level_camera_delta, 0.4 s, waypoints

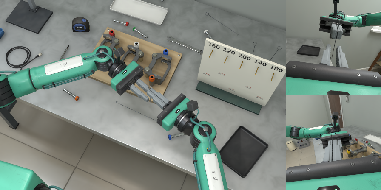R 6 1049 546, -72 0 70, 70 2 72, 1. L -5 1088 557, 72 0 -69, -69 -2 -72, 14. Camera 2126, -2 89 46, 100 2 0

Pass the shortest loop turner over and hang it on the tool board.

R529510510500519499503 L463500536501500499536
